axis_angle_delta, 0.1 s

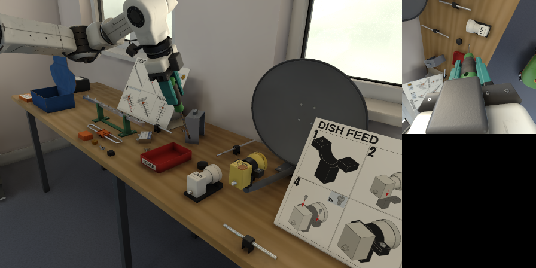R 739 -256 306, 36 -6 -93, -89 -31 -32, 33. Base. Camera 169 -772 526, 74 55 -39, 61 -79 2

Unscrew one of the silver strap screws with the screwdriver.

position: 2.0 -2.8 3.5; rotation: 0.32 0.26 -0.91 26.4; gripper: 0.0
base: 0.0 0.0 0.0
